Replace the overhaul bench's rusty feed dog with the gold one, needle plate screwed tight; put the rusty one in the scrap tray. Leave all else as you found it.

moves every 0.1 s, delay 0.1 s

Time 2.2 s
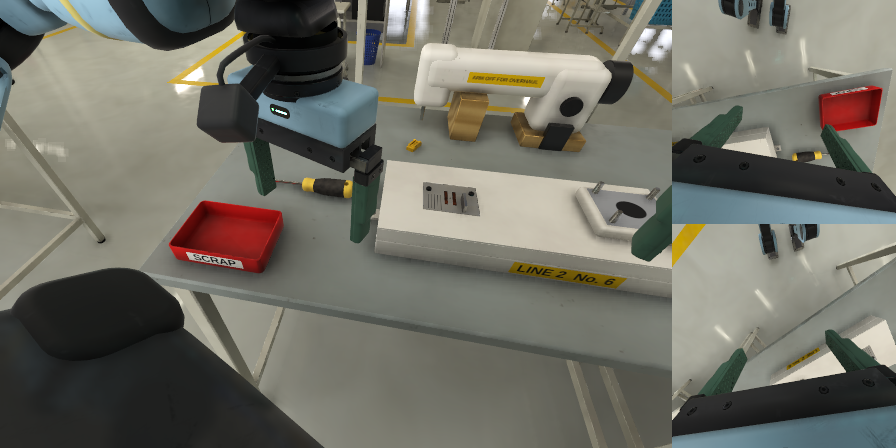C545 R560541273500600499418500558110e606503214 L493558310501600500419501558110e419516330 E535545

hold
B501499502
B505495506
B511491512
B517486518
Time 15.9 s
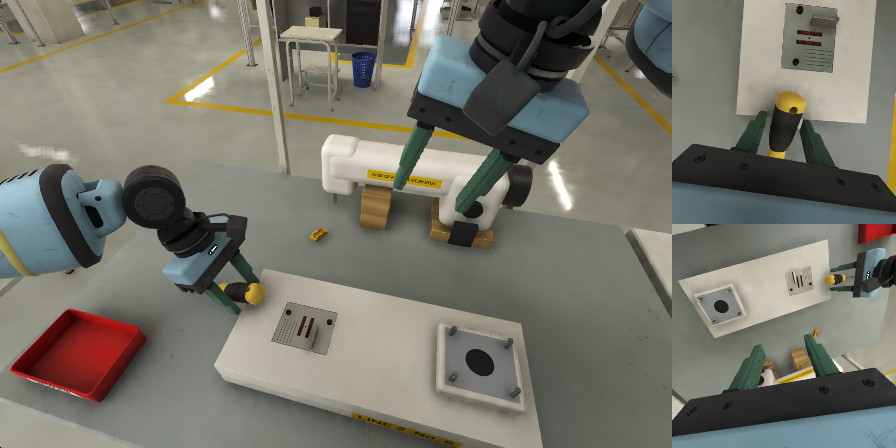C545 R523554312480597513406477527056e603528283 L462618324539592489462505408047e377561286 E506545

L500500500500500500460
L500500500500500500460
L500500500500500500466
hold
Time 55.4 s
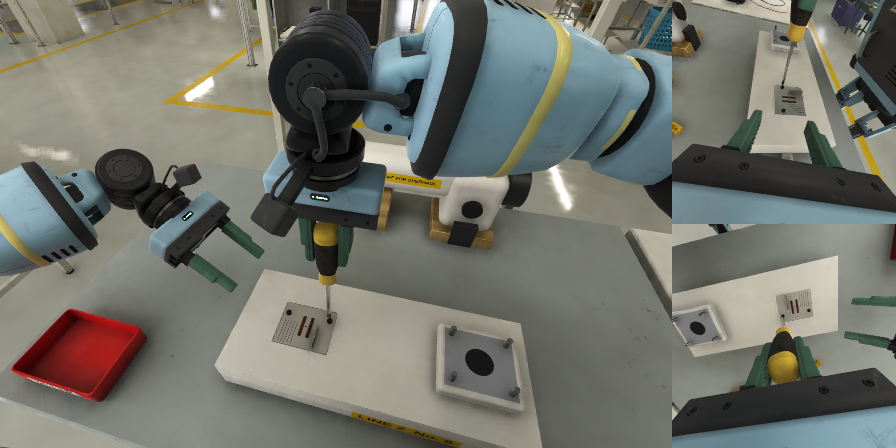C545 R497579312500600500405500533029e572532295 L466601325577552464458500409060e377570283 E506545

R501500500500558501500
R501500500500558500500e501488497
R501499500499558500500
R501499499499558501500
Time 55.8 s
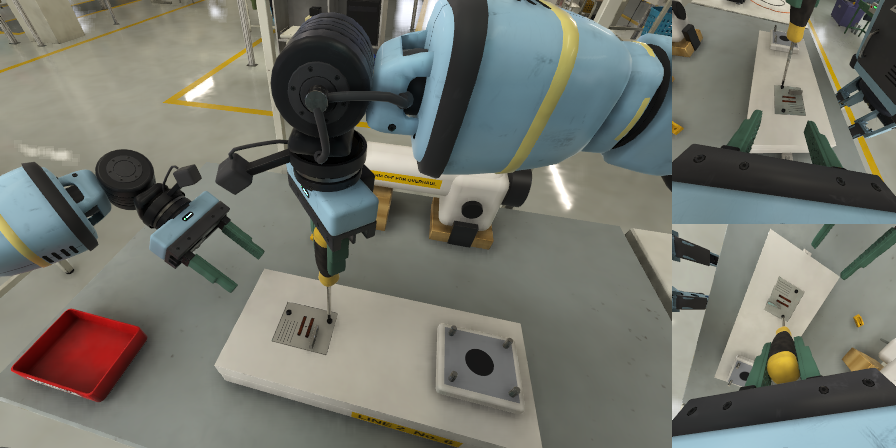C545 R497579312500600500465500593029e573528295 L466601325577552464458500409060e377570283 E506545

R500500499500558501500
R500500499500558500500
R500500499500558500500e500487496
R500499499500558501500
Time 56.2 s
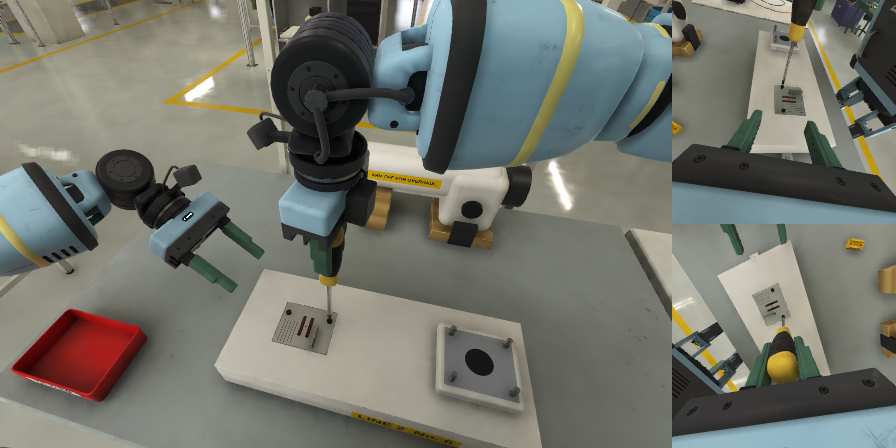C545 R497579311500600500549500587029e573525294 L466601325577552464458500409060e377570283 E506545

R500499499500558501500
R500500500499558501500e498485495
R499500499499558501500
R499499499500558500500
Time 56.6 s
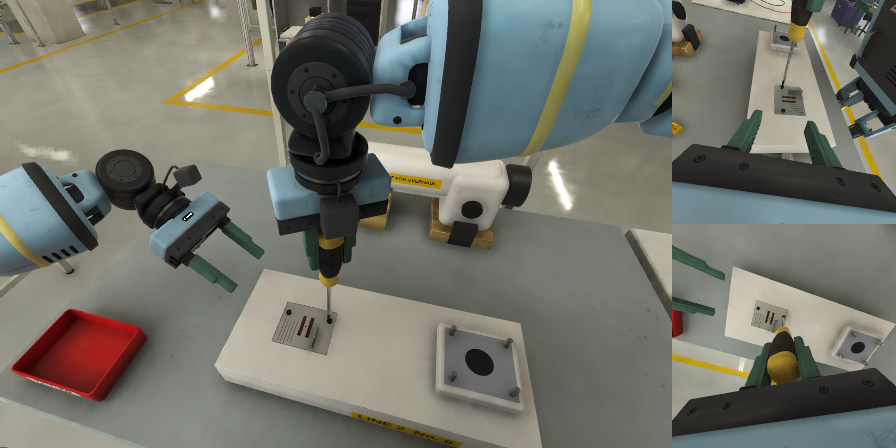C545 R497579311499600500598501517029e572519292 L466601325577552464458500409060e377570283 E506545

R499500499500557500500
R499500500500558501500
R500499500499554501500
R500499500499534500500
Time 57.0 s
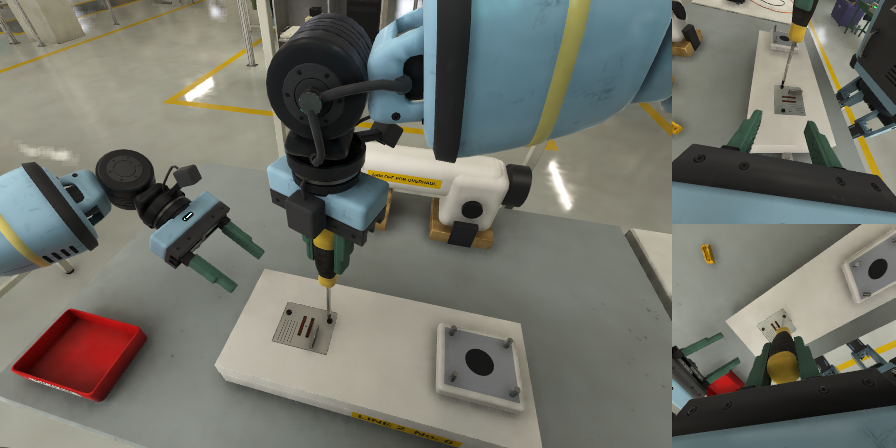C545 R497579311500600501577501436029e571513289 L466601325577552464458500409060e377570283 E506545

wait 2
R500500500500500500500
hold
R500501500
R500505500
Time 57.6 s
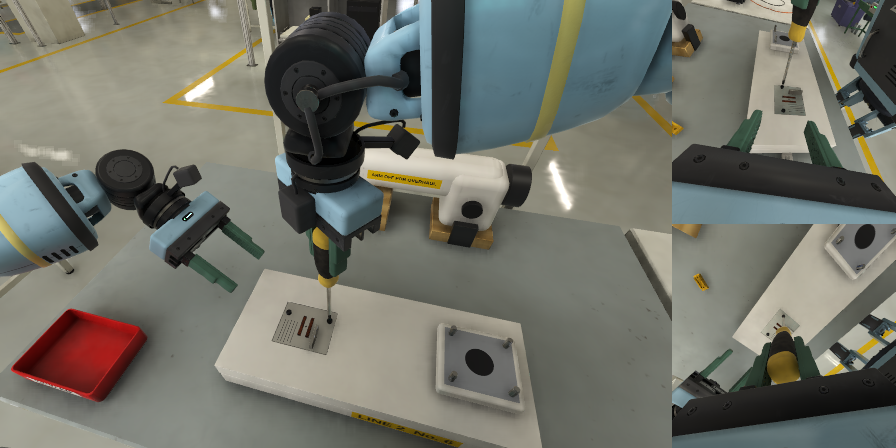C545 R497579311500600500563500422029e570511289 L466601325577552464458500409060e377570283 E506545

R500508500500496500500
R501506500500476500500
R501502500501454500500
R501502500501444500500
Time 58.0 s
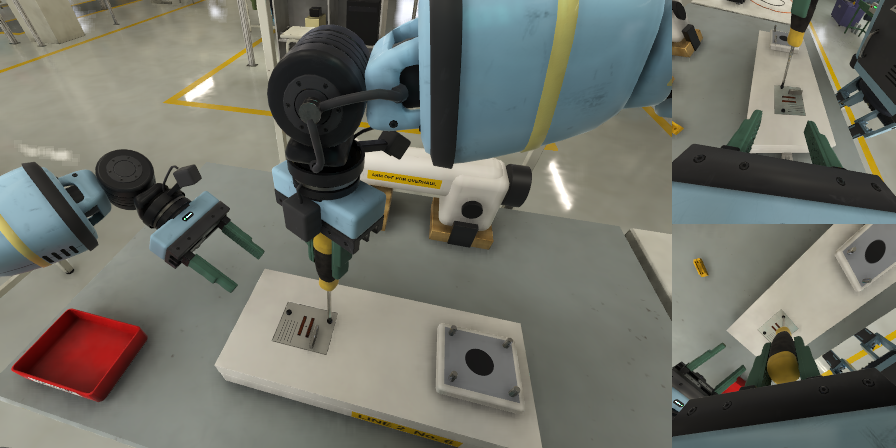C545 R497581311500600500580500440029e570513290 L466601325577552464458500409060e377570283 E506545

R501502501500442500500e504511504
R501502501500441500500
R501502501501441500500
R501502501501441500500
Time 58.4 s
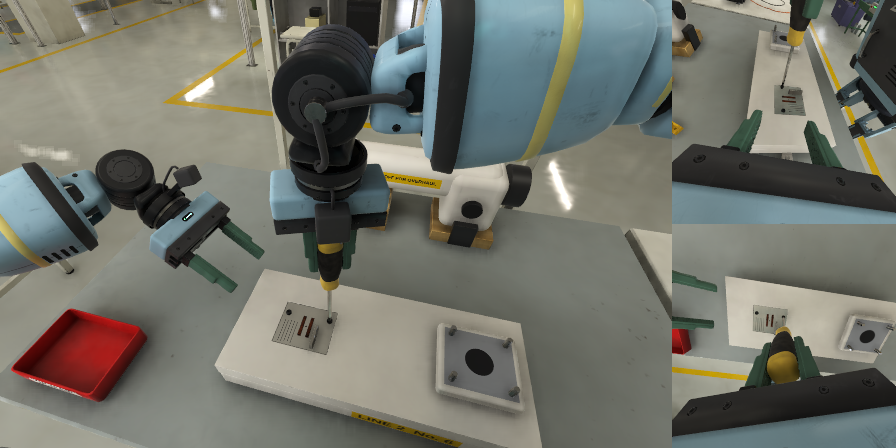C545 R497581311500600500597500522029e572518292 L466601325577552464458500409060e377570283 E506545

R501502502501441499500
R500502502500442499500
R500502502500442499500
R500502502501441500500
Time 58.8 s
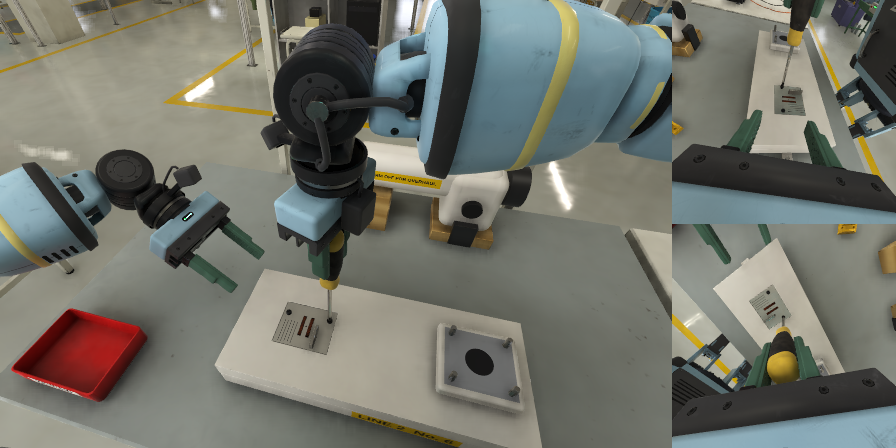C545 R497581311500600500545500589029e573524294 L466601325577552464458500409060e377570283 E506545

R500502501501441500500
R500502501501441500500
R499502501501441500500e500508502
R499502501500441499500
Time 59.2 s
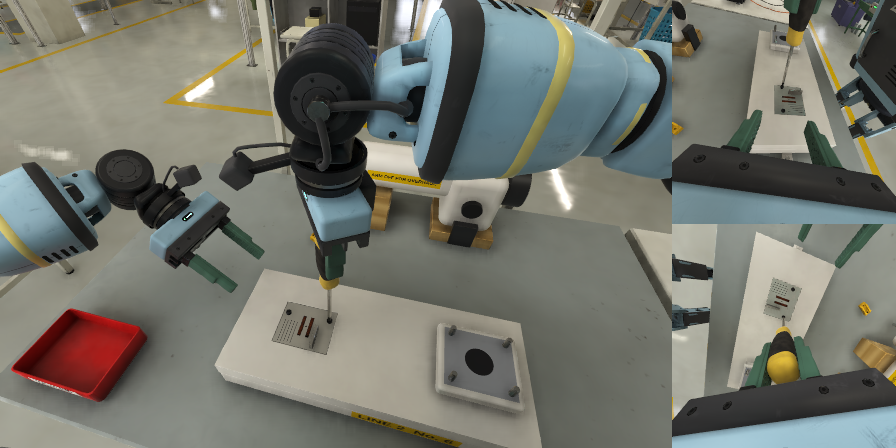C545 R497580311500600500459500591029e573529295 L466601325577552464458500409060e377570283 E506545

R499502501500441499500
R499502501500441500500
R499502500501442500500
R499502500501441500500
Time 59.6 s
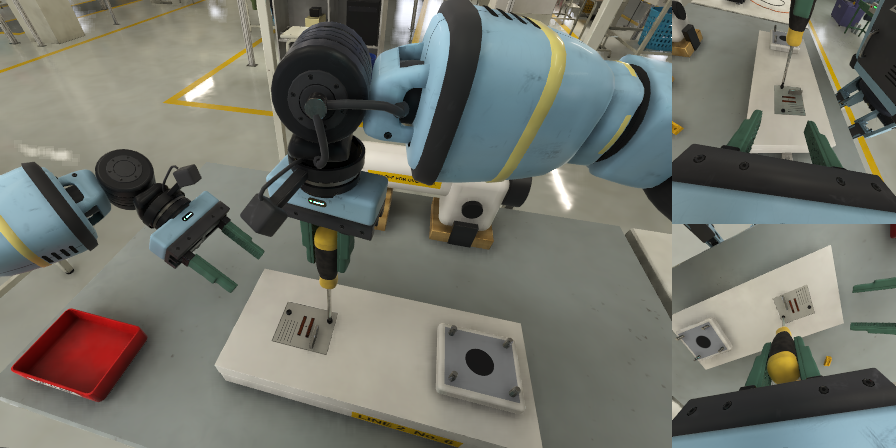C545 R497580312500600500404500527029e572532296 L466600325577552464458500409060e377570283 E506545

R499502499501441499500
R499502499500441499500
R500502499500440499500e499505501
R500502499500441500500
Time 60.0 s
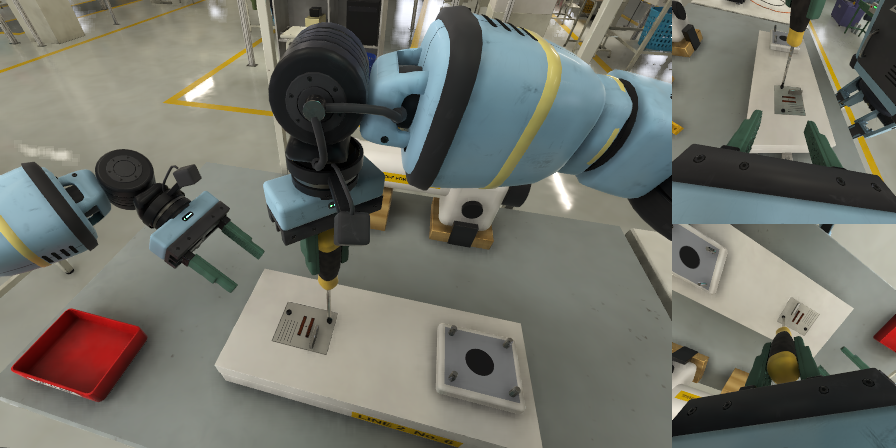C545 R496580311500600500418500443029e572535296 L466600325577552464458500409060e377570283 E506545

R501501499500445500500
R500495500500466499500
R500489500500491500500
R500488500500521500500
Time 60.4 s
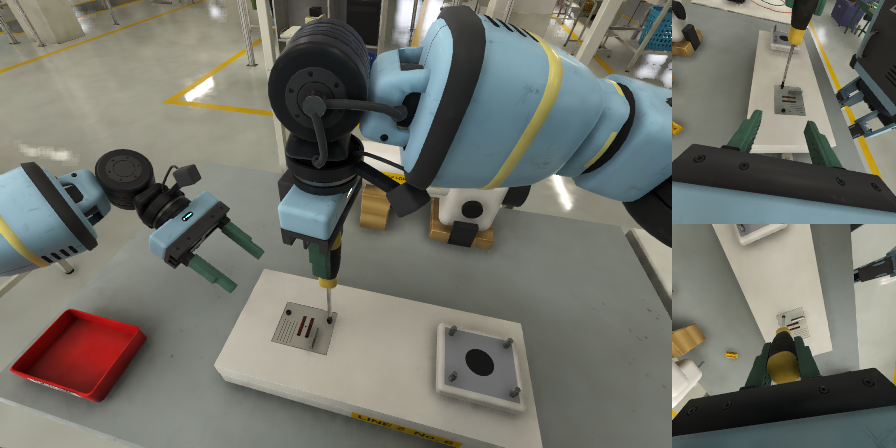C545 R496579311500600500467500406029e572537296 L466600324577552464458500409060e376570283 E506545

R501492500500544500500
R500496501500552501500e501489498
R500498501500554501500e501490498
R500499501499555501500
